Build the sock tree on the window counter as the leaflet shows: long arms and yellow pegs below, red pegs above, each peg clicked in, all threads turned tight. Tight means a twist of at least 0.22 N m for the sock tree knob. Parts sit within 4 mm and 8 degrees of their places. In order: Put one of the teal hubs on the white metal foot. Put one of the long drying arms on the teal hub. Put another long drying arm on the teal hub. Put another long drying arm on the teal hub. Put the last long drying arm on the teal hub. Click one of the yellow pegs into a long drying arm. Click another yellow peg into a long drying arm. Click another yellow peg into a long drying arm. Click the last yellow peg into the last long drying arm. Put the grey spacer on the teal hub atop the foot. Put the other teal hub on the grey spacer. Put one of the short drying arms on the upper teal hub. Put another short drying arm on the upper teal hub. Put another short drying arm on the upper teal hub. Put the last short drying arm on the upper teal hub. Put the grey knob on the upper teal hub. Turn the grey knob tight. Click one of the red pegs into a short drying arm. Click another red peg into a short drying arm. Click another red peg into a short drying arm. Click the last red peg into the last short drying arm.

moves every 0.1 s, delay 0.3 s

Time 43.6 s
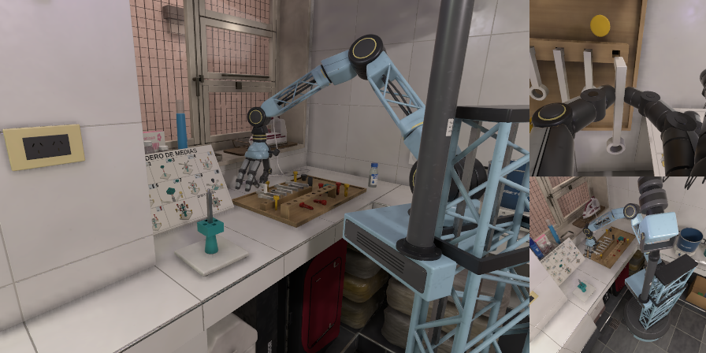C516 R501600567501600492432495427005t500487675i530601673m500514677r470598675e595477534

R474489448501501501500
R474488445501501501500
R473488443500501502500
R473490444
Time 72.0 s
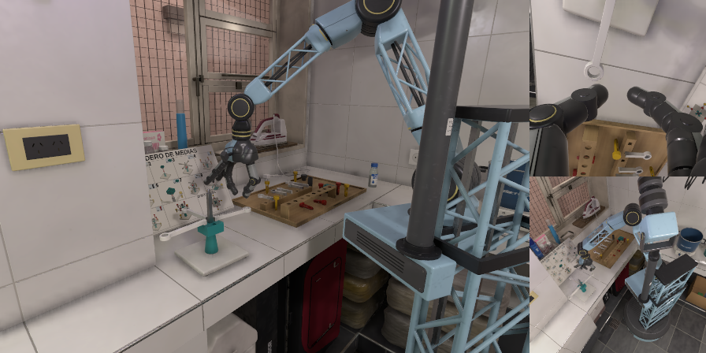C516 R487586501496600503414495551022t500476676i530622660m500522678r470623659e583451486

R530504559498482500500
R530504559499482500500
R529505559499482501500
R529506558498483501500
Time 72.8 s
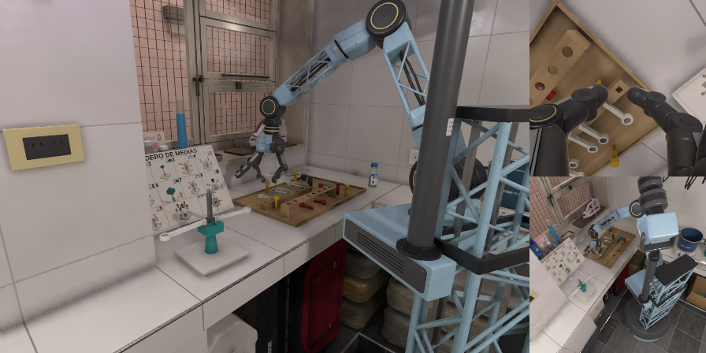C516 R512590551495600495400495500022t500476676i530621660m500522678r470624657e601457511

R530507559499483502500
R529507558499483502500
R529507558499483502500
R528508558499482502500
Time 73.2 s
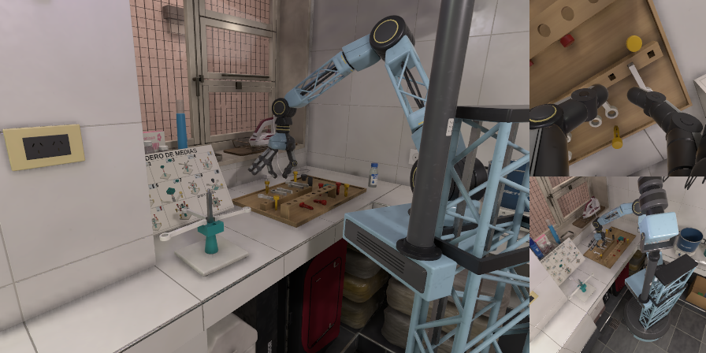C516 R524592577495599491404493473022t500476676i530621660m500522678r470624657e611466527

R529508558499482502500
R529508558499483502500
R526509553500485502500
R521511544500487502500
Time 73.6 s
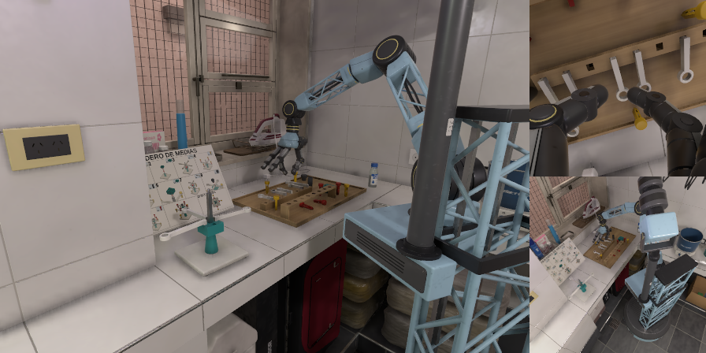C516 R537595602494599487415488449022t500476676i530621660m500522678r470624657e619479541

R514513529500491501500
R506515513
R500511503501499500500
R499505499
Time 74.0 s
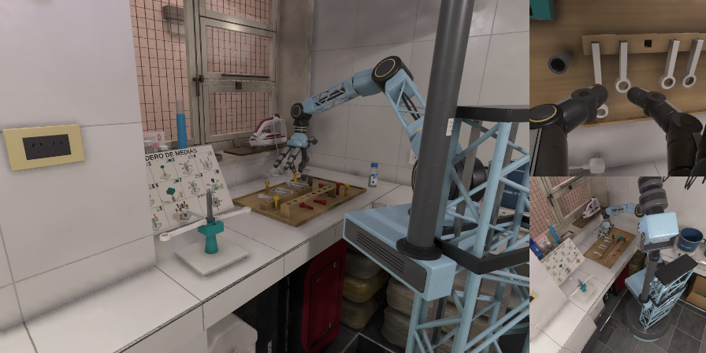C516 R548599624494598484430484431022t500476676i530621660m500522678r470624657e624494553

hold
hold
R500500500
R500505500501500500500
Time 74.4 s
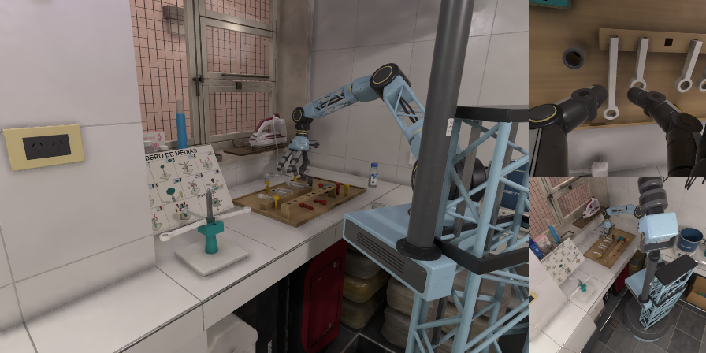C516 R550604628494598483433484428022t500476676i530621660m500522678r470624657e624498555

R500511500
R500517499502500499500
R500520499503500499500
R500519499
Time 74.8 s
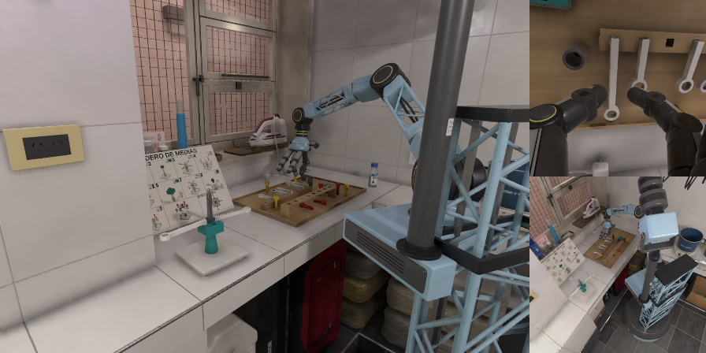C516 R550604628494599484433484428022t500476676i530621660m500522678r470624657e624498555

R501518499t500502500i500504497m500497500
R500515500t500505500m500494500
R500512500e502506503
R500506500t500505500m500494500e502504502
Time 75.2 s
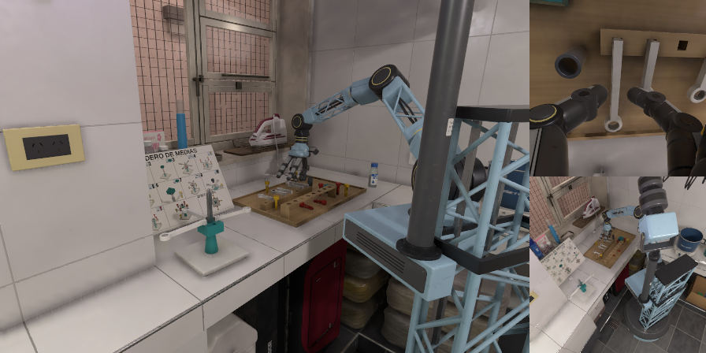C516 R550612627495599487432487427022t500476676i530621660m500522678r470624657e623500556

Rt500505500m500494500e502501500
Rt500505500m500494500
Rt500502500m500499499
Rt500507497i500497502m500488494r500498502
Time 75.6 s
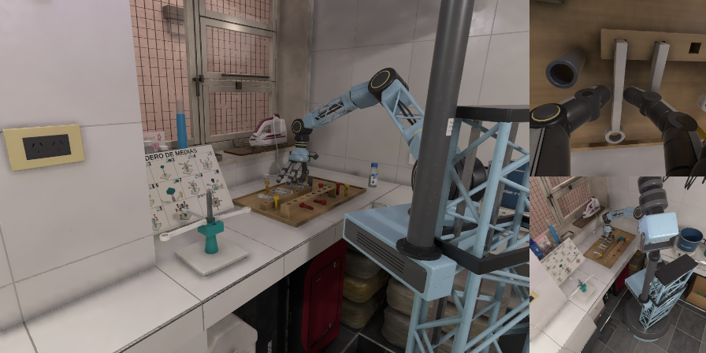C516 R550618627495599487432487427012t500481676i530624657m500516678r470624657e623502557

R500499500t500514493i500493506m500476488r500493506
R500495500t500520490i500493506m500468483
R500490500i500492506r500492506
R499483500i500492506r500492506
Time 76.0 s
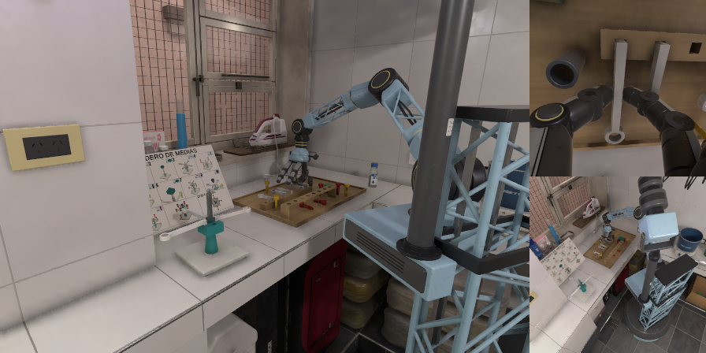C516 R550617627495599487432487427007t500483676i530624658m500514678r470624657e623502557

R499476500i500492506r500492506
R499471500i500492505r500492505
R499471500i500492505r500492505
R500478500i500492505r500492505
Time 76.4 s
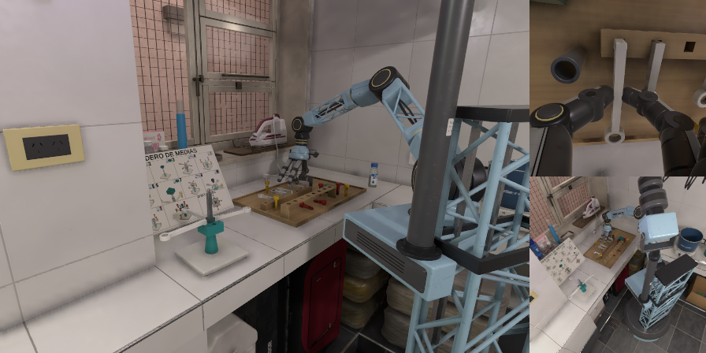C516 R550614627495599487432487427005t500485675i530614665m500512678r470615665e623501556

R500486500i500492505r500492505
R500494500i500492504r500493504
hold
hold
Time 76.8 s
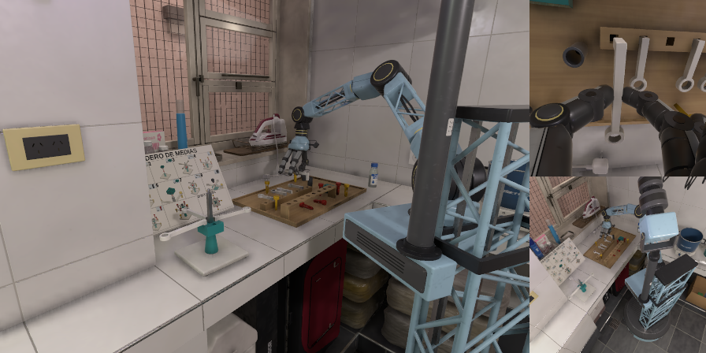C516 R549602627495599487432487427005t500485675i530605671m500512678r470605671e624496553

Ri500497501r500498500
R500499499
R500494498500501500500r500498501
R499488495501503499500r500497501
R494485485501508498500
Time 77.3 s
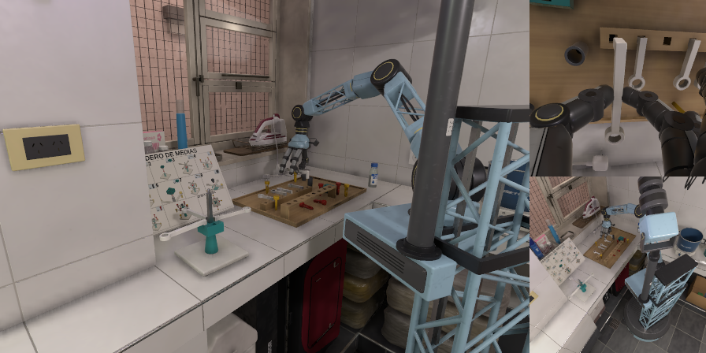C516 R549601627495599487432487427005t500485675i530597675m500512678r470598675e623495553

R488485473500514498500
R484483462500520497500e495470477
R481480453500524496500
R479477447500527496500
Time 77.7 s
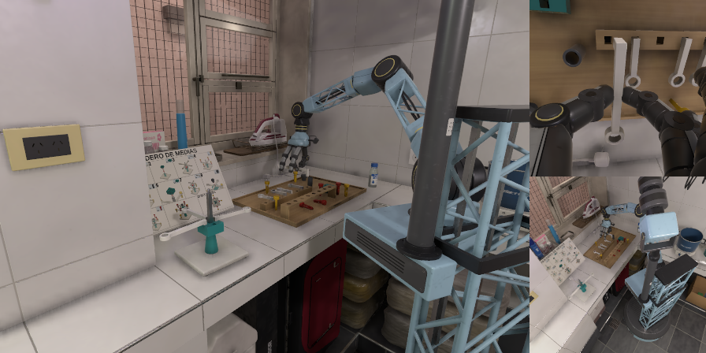C516 R548597624495599488428488431005t500485675i530595676m500512678r470595676e623491550

R477477445500528496500
R478477446500528496500
R478477445500528497500
R478477445501529497500
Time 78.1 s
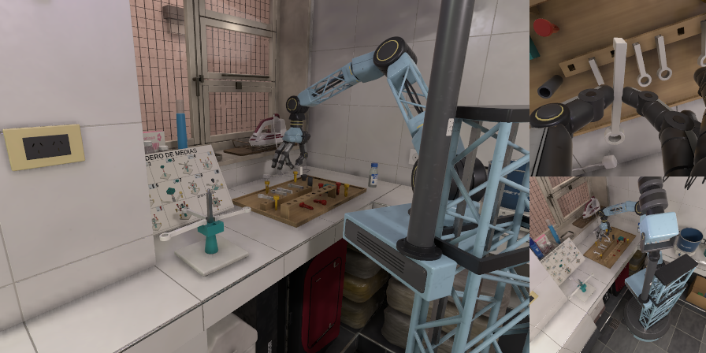C516 R540589605497599490409493460005t500485675i530595676m500512678r470594676e619476538

R478477445501529497500
R477478445500528497500
R477479445500528497500
R477480444501529497500
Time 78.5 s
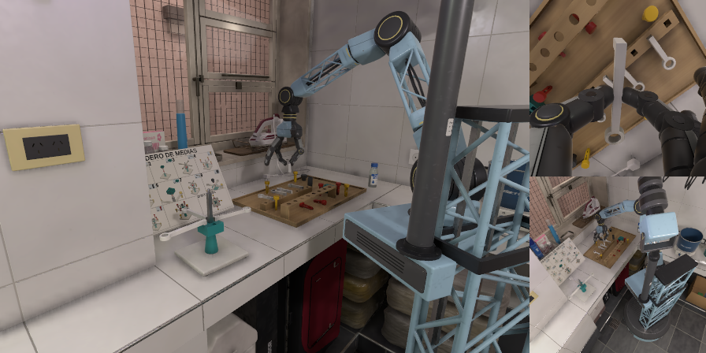C516 R531579582498600493400498502004t500485675i530595676m500512678r470594676e612461519

R477480444501529497500
R477481444501529498500
R477483444501530498500
R477484443501530498500
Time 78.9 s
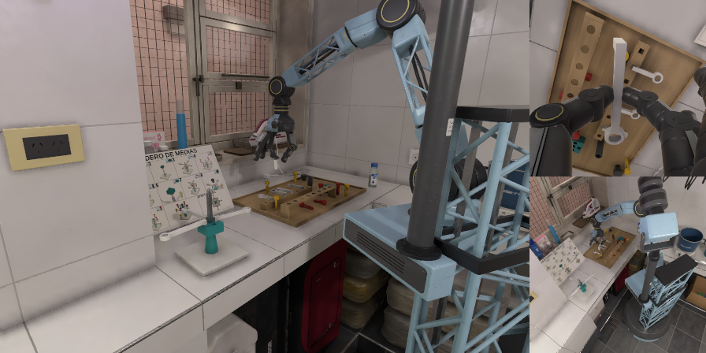C516 R521570558500600495410502544004t500485675i530595676m500512678r470594676e605451501

R476484444502529498500
R477485445502529498500
R478487445502529499500
R478488445502529499500
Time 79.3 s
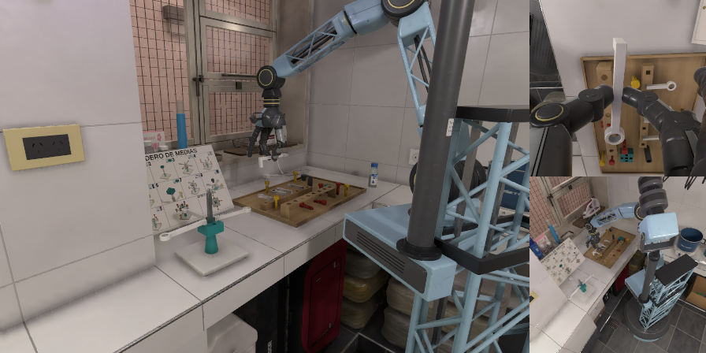C516 R511563534502600498438503578004t500485675i530595676m500512678r470594676e602445485

R477488445502528499500
R477489446502528499500
R478491447502528500500
R478491448502527500500
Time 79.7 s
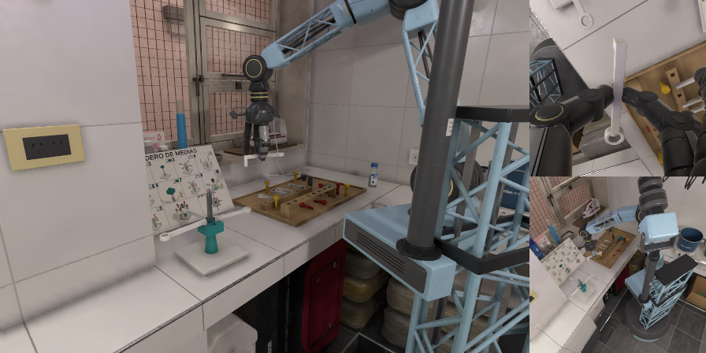C516 R501557510504600501477500597004t500485675i530595676m500512678r470594676e599443474

R478490448502527500500e487502494
R478492448503528500500
R478493447503528500500
R479499448503526500500
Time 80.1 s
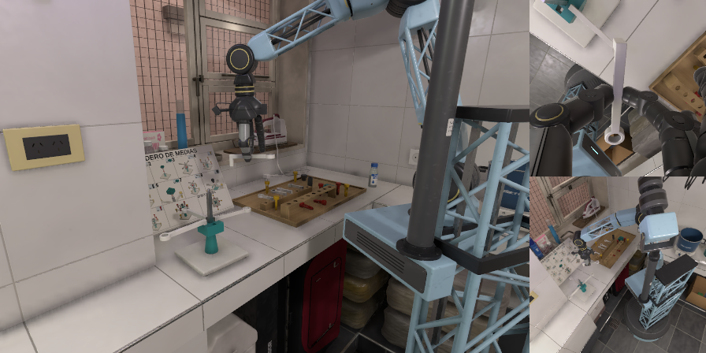C516 R492552487505600503518496598004t500485675i530595676m500512678r470594676e595443468

R482513455503523501500
R486526465502519501500
R491534477501512501500
R495537489500506501500
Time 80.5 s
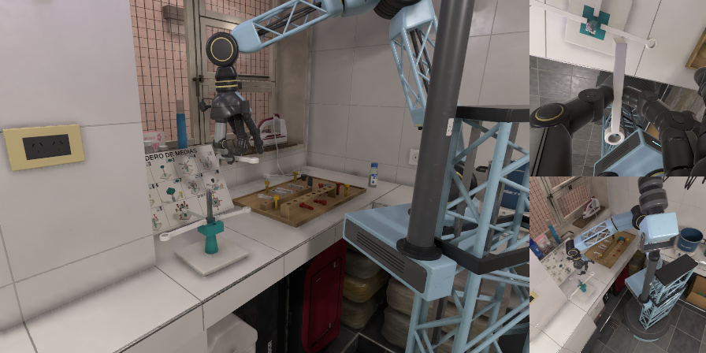C516 R482550464507600505556492583004t500485675i530595676m500512678r470594676e587444464

R499537496
R500534498
R501533499500500500500
R500533501
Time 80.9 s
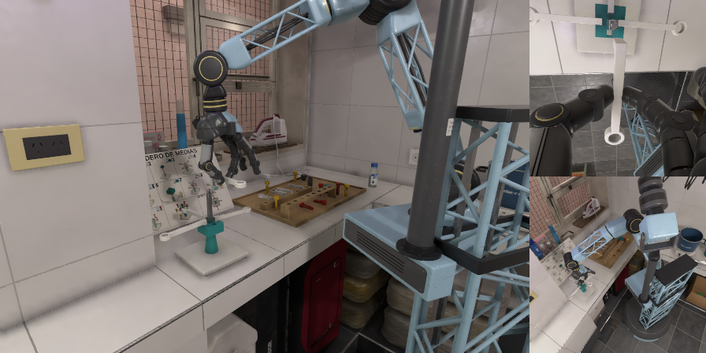C516 R478564454508599506571490570004t500485675i530595676m500512678r470594676e577448464

R500533501
R501530500e487508507
R501523500
R501515501
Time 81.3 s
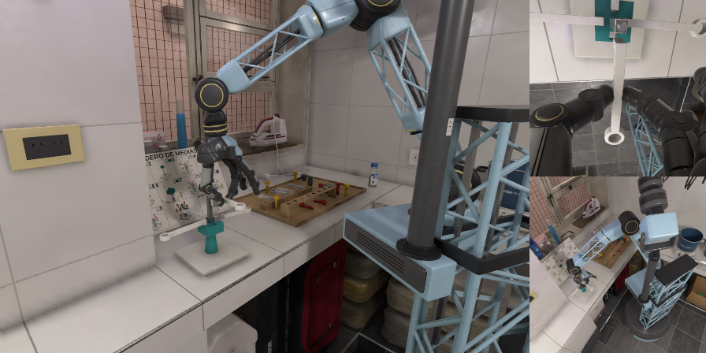C516 R478578453509599506571490569004t500485675i530595676m500512678r470594676e570451465

Rt500519491m500470485
R500501499
R500499500
hold
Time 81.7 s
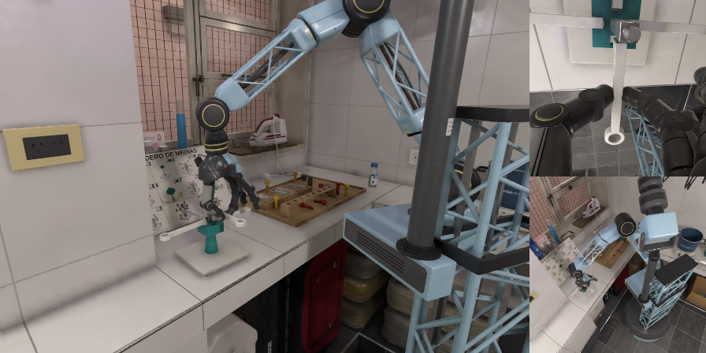C516 R478589453508599506571490569004t500485675i530595676m500512678r470594676e565454467

R500501500
R500503499
R499505499500501500500
R499505500
R500505500
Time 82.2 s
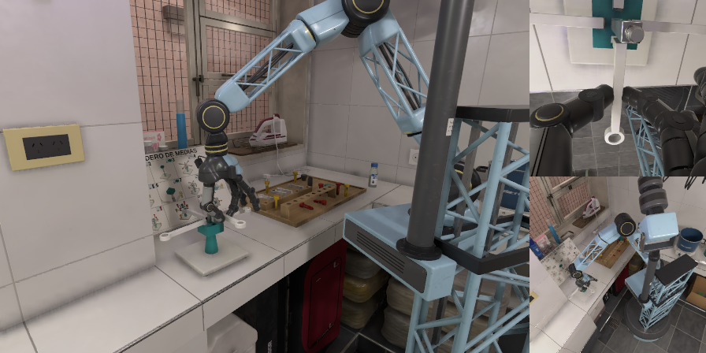C516 R478589453508599506571490569004t500485675i530595676m500512678r470594676e565454467

R500504500
R500503500
R500502500
hold
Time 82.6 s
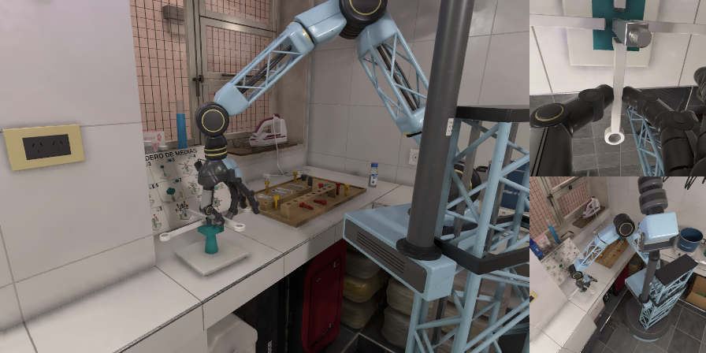C516 R477592453508599506572490569004t500485675i530595676m500512678r470594676e564455467

hold
R501503500
R501506500
R500508500
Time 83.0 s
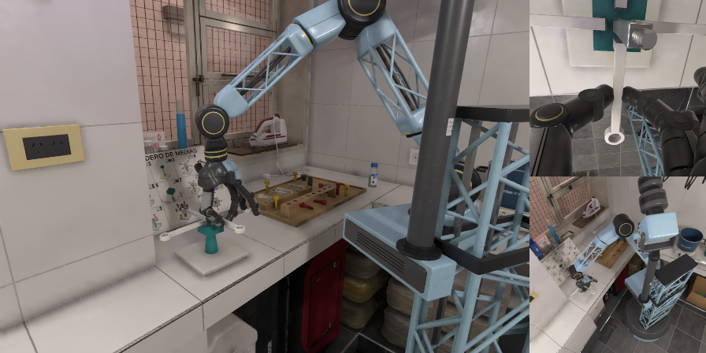C516 R477593453508599506572490569004t500485675i530595676m500512678r470594676e563456467

R500509500
R500509500
R500507500
R501504500
